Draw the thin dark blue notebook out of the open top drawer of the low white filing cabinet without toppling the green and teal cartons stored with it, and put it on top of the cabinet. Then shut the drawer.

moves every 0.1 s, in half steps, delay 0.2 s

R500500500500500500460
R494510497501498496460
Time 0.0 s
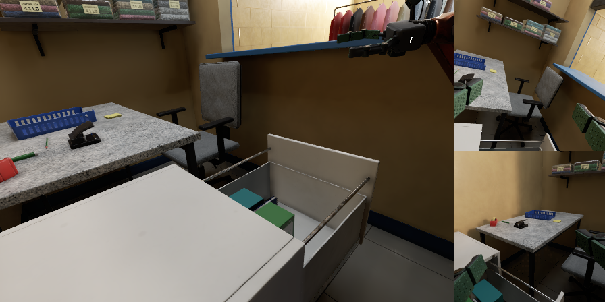C523 R585499430402507521518474595138e707559416 L520459334461507592591493540138e498513231

R486528494503494491460
R474554489506490483460
R462578485507486476460
R453596482508482469460
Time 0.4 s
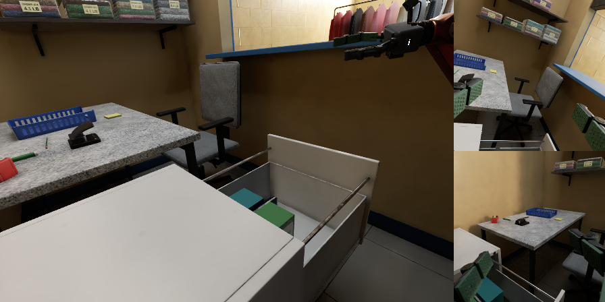C523 R583502430402510519515472595118e707559416 L520459334461507592591493540138e498513231

R448604479508478466460
R446608478508476463460
R446606478507476465462
R448604479505478463500
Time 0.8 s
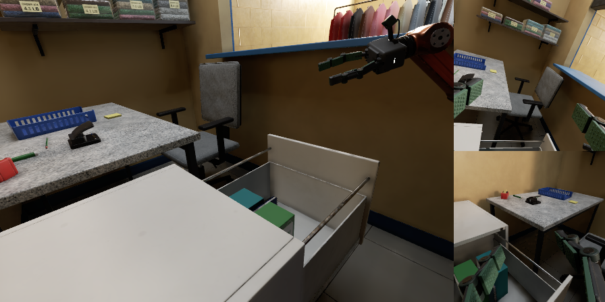C523 R575519427404528509499466594082e706556419 L520459334460507592591493540138e498513231

R449600478504478462500e438482532
R452596478504476462500
R452592478501476462500
R455588478501478462500
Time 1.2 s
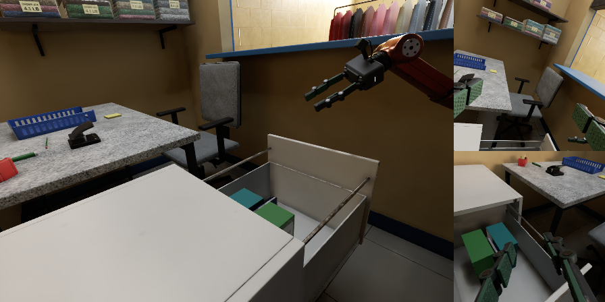C523 R565538423413549497477466591048e698553425 L520459334460507592591493540138e498513231

R455584478498478462500
R457578478498478462500
R459574479495478462500
R457576478494480463500
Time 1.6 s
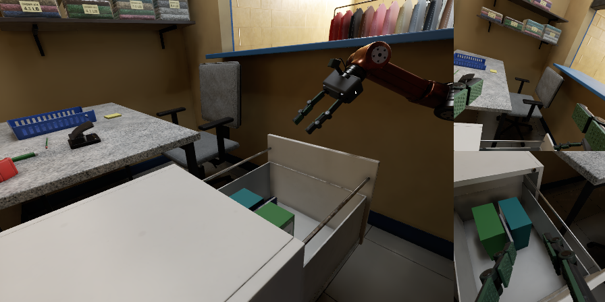C523 R556554419428568485457474587049e684549430 L520459334460507592591493540138e498513231

R456584473493480462500e397492497
R455596469494482466500
R455604469494486472500
R457606469497490480500
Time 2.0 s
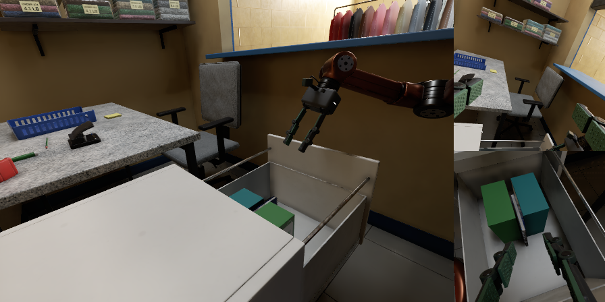C523 R547571414451582472440492580049e661546431 L520459334460507592591493540138e498513231

R460602469498494487500
R467586473500496494500
R477566480500498497500
R489540489
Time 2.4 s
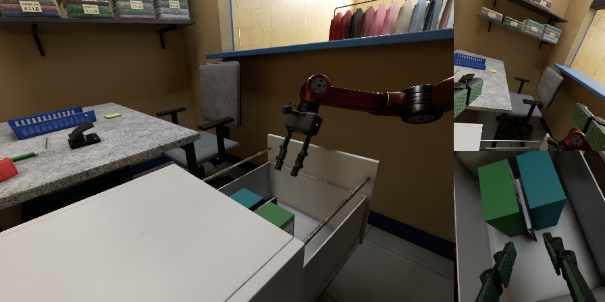C523 R540588409461586467436500576049e652548428 L520459334460507592591493540138e498513231

R494518494
hold
hold
hold
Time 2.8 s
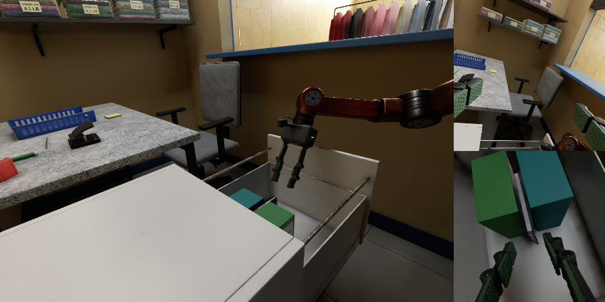C523 R538595407462586467435500576049e649551425 L520459334461507592591493540138e498513231

hold
hold
R501498501
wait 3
R493516493
R484536487
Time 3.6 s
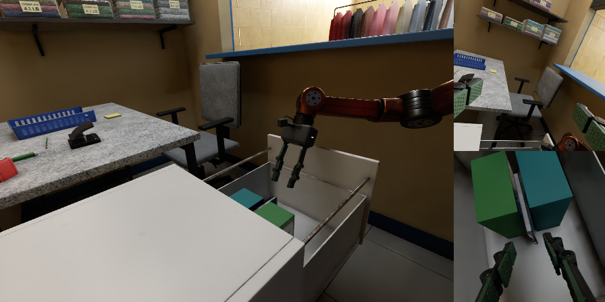C523 R538595407462586467435500576049e649551425 L520459334461507592591493540138e498513231

R476556479
R470566476500502500500e476528468
R467572471
R467572473
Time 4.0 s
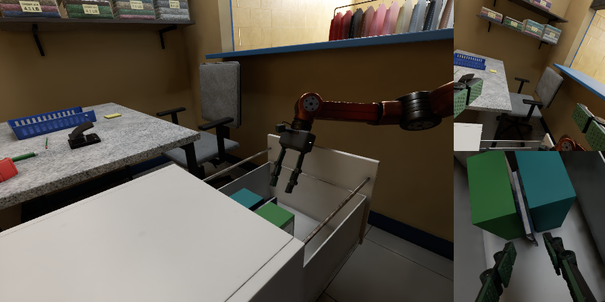C523 R535601405462586467435500576049e646554421 L520459334461507592591493540138e498513231

R472562478
R480548483
R489528489
hold
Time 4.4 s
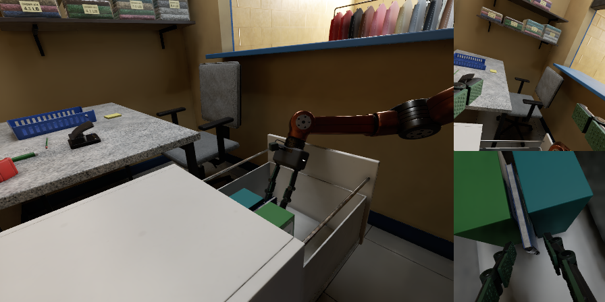C523 R529614401462586467435501576049e641558416 L520459334460507592591493540138e498513231

R499502499
hold
hold
R500500500500500500460
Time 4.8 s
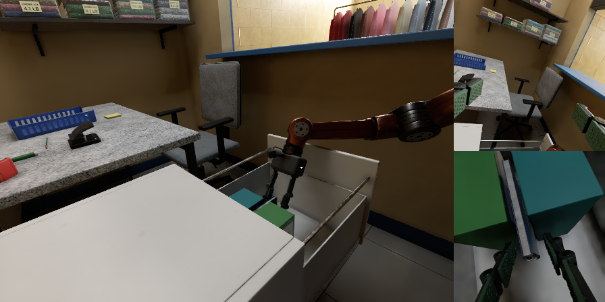C523 R528616400462586467436500577049e640558415 L520459334461507592591493540138e498513231

R500500500500500500460
R500498500500500500460
R501498499500500500460
R501498499500500500463
hold
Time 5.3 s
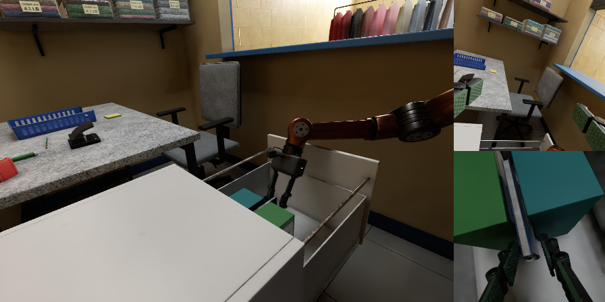C523 R528616400462586467436500577033e640558415 L520459334461507592591493540138e498513231

hold
hold
hold
hold
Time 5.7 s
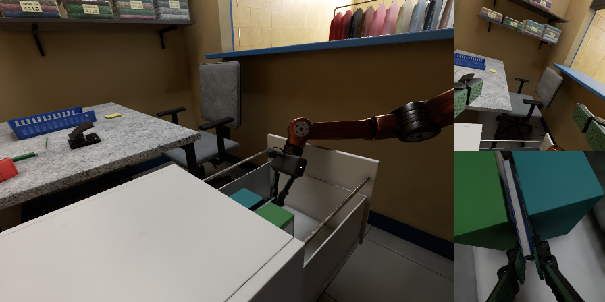C523 R528616399462586467436500576013e640558415 L520459334461507592591493540138e498513231

R500488500
R500468500
R499438501
R499408501
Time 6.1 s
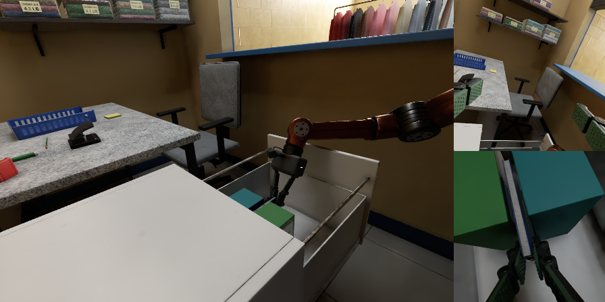C523 R528615399462587468436500577012e640557416 L520459334461507592591493540138e498513231

R500386500e496468527
R500378500
R501376499
R500378500 L501498499
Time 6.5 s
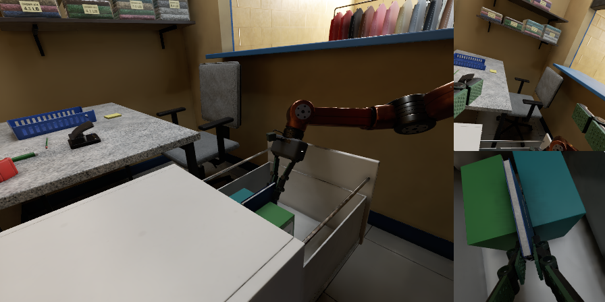C523 R528600400462587468436500577012e640553419 L520459334461507592591493540138e498513231

R500378500
R500378500
R500378500e479450519
R501378499e479450516
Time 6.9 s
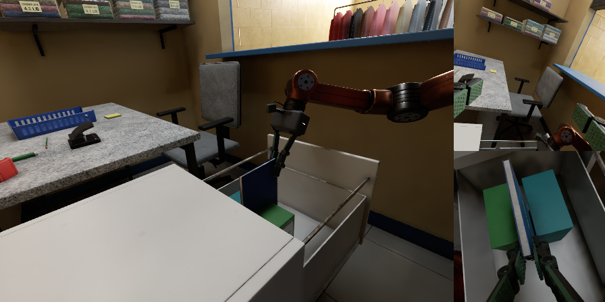C523 R528578400462587468436500577012e637545424 L520459334461507592591493540138e498513231

R500378497e475448514
R499378499499502501500
R497376497496504499500
R494374497491506497500
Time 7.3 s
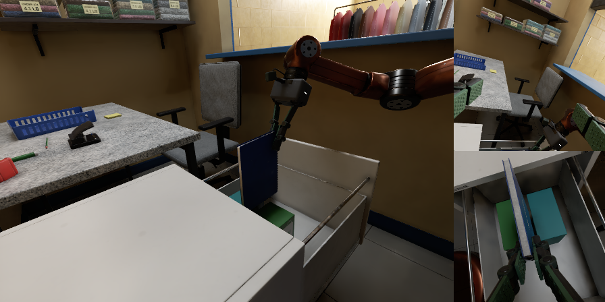C523 R528556399462587468436500577012e633535428 L520459334461507592591493540138e498513231

R490382493484510493500
R484400490477518489500
R480426483472522486500
R476454479470526485500
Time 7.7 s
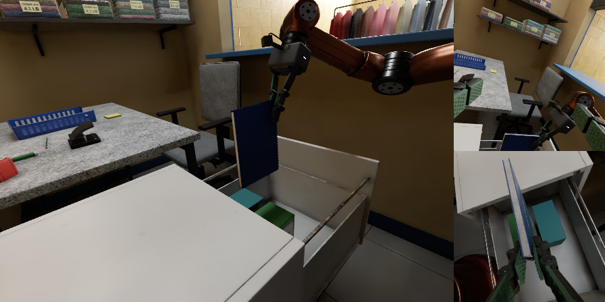C523 R527535399464586464439508579012e626522429 L520459334460507592591493540138e498513231

R473474476467526485500
R469486472467526485500
R466492469466526483500e469514469
R462498462467528485500
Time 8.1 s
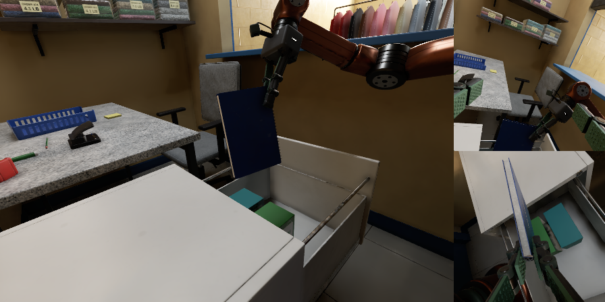C523 R521527394467581452456532584012e618517426 L520459334460507592591493540138e498513231

R459502459467528485500
R457508455467528485500
R456510454465526485500
R453514451466526486500
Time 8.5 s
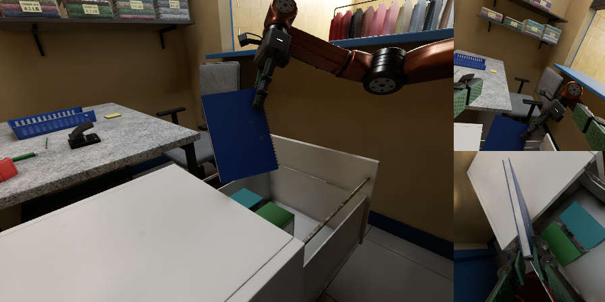C523 R515527388466575443473550582012e614519421 L520459334460507592591493540138e498513231

R452516449466526486500
R452518447466528486500
R450518445466528486500
R450518445466528486500
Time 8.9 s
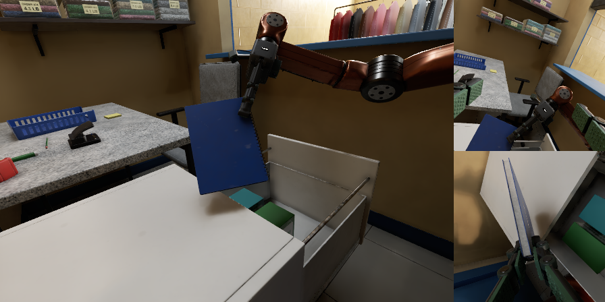C523 R505530378462564433494571570012e608525413 L520459334460507592591493540138e498513231

R452518447466526486500
R452518447466526486500
R452518447466526486500
R449518447466528486500e487540451
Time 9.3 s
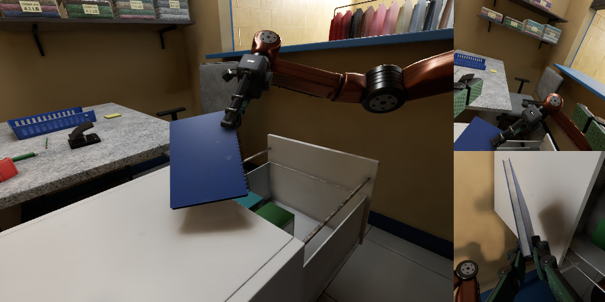C523 R496534370457554428510582556012e606529408 L520459334460507592591493540138e498513231

R449518447466528486500e487540448
R450520445466526486500
R452518447466526486500
R452520447465526485500
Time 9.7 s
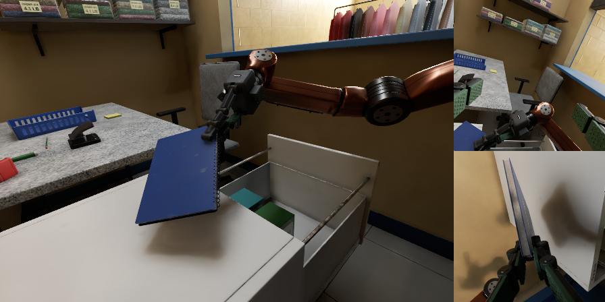C523 R487538360449543426526590535012e603536400 L520459334460507592591493540138e498513231

R452518447466528486500
R452520447466526486500
R452526449467526488500
R454538452469524486500
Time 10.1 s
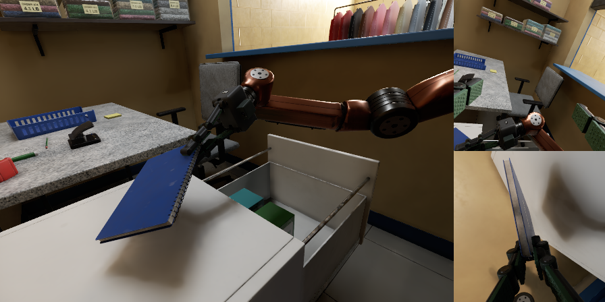C523 R477542351440533427539592510012e601541391 L520459334461507592591493540138e498513231

R466546461474520489500
R479548473483512494500
R490538487
R497520497497502500500
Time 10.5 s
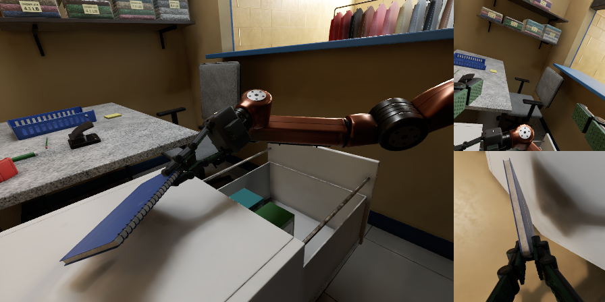C523 R469550342432526431547587486012e600547380 L520459334460507592591493540138e498513231

hold
R503498500
hold
R503498500497500503500
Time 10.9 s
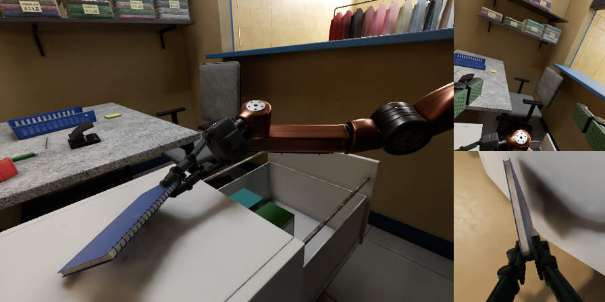C523 R469553342431526432547587485012e600548379 L520459334461507592591493540138e498513231

hold
hold
hold
hold
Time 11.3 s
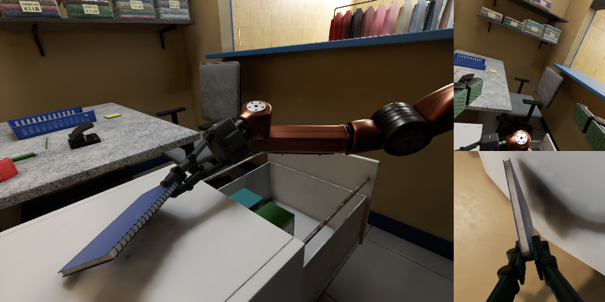C523 R469553342431525432547587484012e600548379 L520459334461507592591493540138e498513231

hold
R500500500
R500504500
R500508500
R503510500
R503510500
R503510500
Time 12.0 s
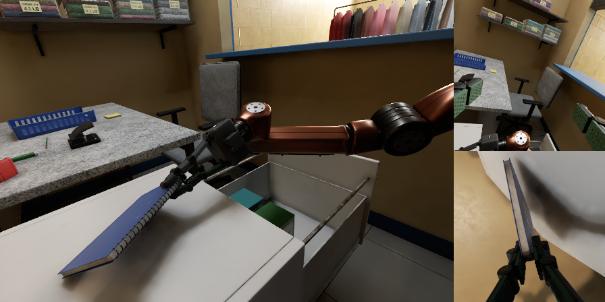C523 R469554342431525432547587485012e600548378 L520459334461507592591493540138e498513231

R500510500
R500512500
R500512500
R501496501500500500500
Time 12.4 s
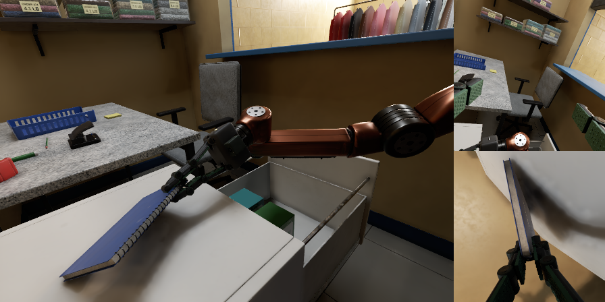C523 R469556342431523431546588484012e600549377 L520459334461507592591493540138e498513231

hold
hold
hold
hold
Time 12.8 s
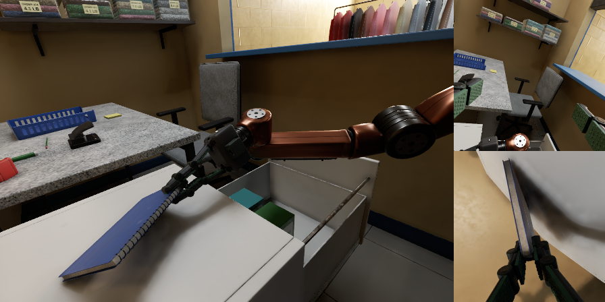C523 R469556342431524432546588484012e600549378 L520459334461507592591493540138e498513231

hold
R501498499501500499540
R501498499501500499540
R501498499501500499540
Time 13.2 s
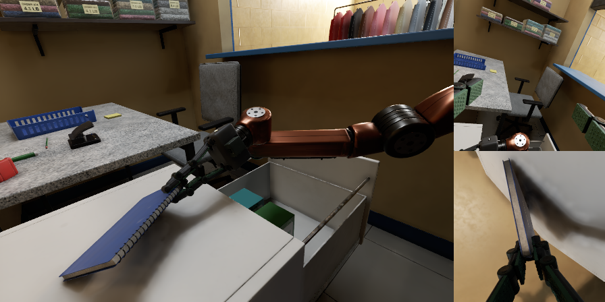C523 R469556342431524432546588484012e600549378 L520459334461507592591493540138e498513231

R500500500500500500540
R500500500500500500540
R500500500500500500540
R501498499500500500540
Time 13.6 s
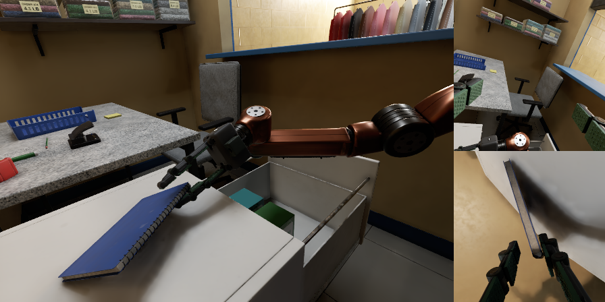C523 R469556342431525432546587485040e600549378 L520459334461507592591493540138e498513231

R503498500500500500540
R503498500500500500540
R501498501500500500536
hold
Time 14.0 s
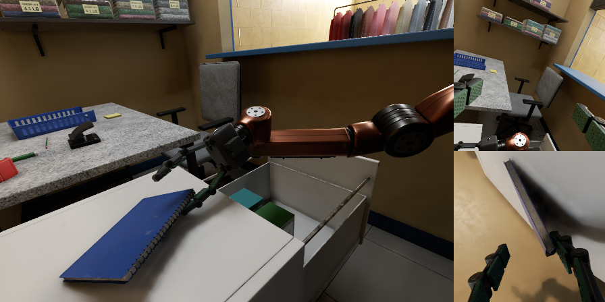C523 R469556342431525432546587485075e600549378 L520459334461507592591493540138e498513231

hold
hold
hold
R503498500499500499500
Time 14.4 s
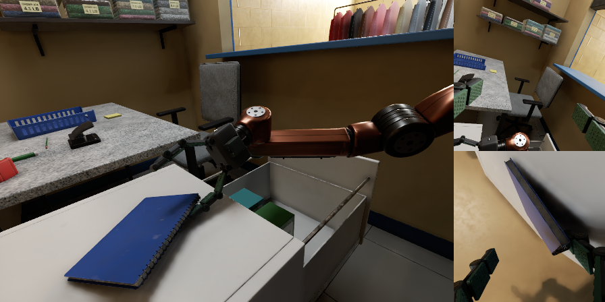C523 R469556342431525432546587485107e600549378 L520459334461507592591493540138e498513231

R504500499496500493500
R507502499496500487500
R511504497494500483500
R514504497494500480500
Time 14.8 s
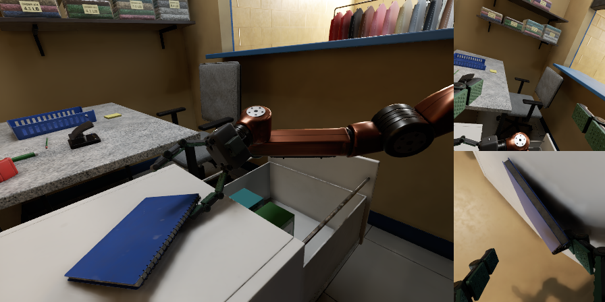C523 R469556342432525431548586484107e600549378 L520459334461507592591493540138e498513231

R516504496493500479500
R517502494493500479500
R520504494493500479500
R524498493493500479500
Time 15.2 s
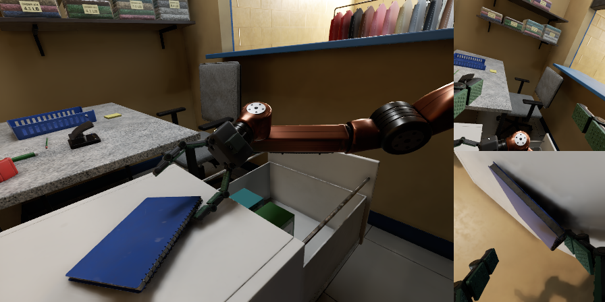C523 R472558341435531430559578480107e600548381 L520459334461507592591493540138e498513231

R531478491494498483500
R534462488497498489500
R532456490
R527462493
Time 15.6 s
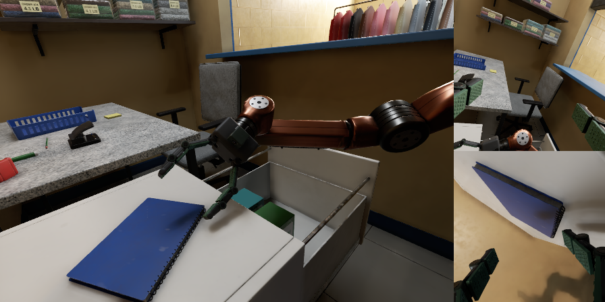C523 R476556339439535429567571477107e601548383 L520459334461507592591493540138e498513231

R517476494
R507488499
hold
R500498500499500499500
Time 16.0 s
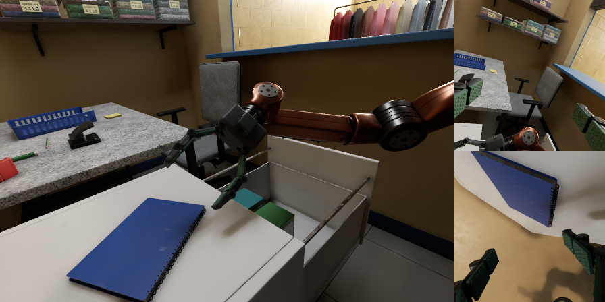C523 R480550338439536429568570477107e604549386 L520459334461507592591493540138e498513231

hold
hold
hold
R514500517504498507460
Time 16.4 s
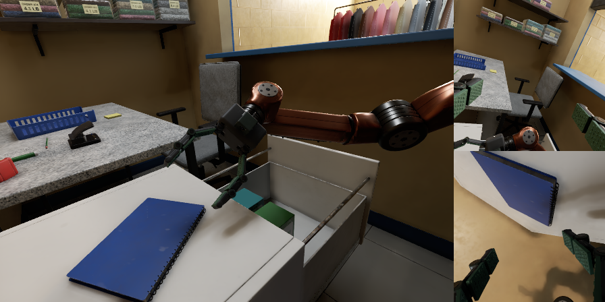C523 R480550338440536429569569477107e603549386 L520459334461507592591493540138e498513231

R530502535510494513460
R551506565516492521460
R566508582520488525460e560538545
R578510594524486530460e568540550
R586510598527484529460e573534552
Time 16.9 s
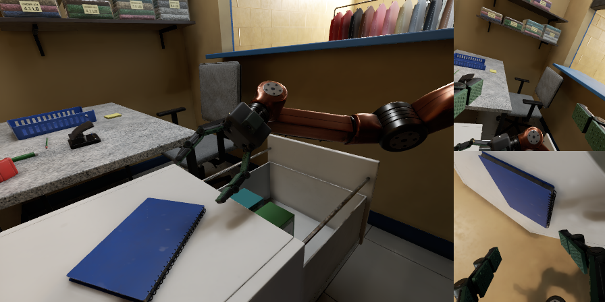C523 R486550345439536430563576484089e611553392 L520459334461507592591493540138e498513231

R588510601530484529460
R588510601530486529460
R590510600531486528460
R591510598533484527467
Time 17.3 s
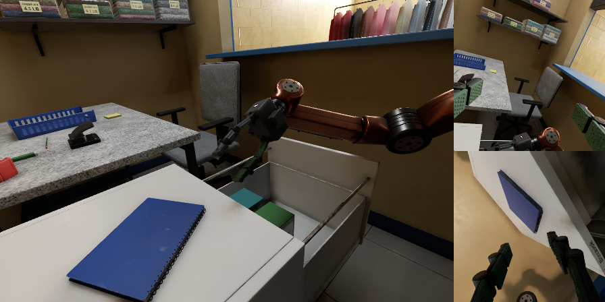C523 R501552363438537431548588504054e625559402 L520459334461507592591493540138e498513231

R591508598534484525500e575508549
R593510597534484525500
R594510595534486522500
R595508597536486521500
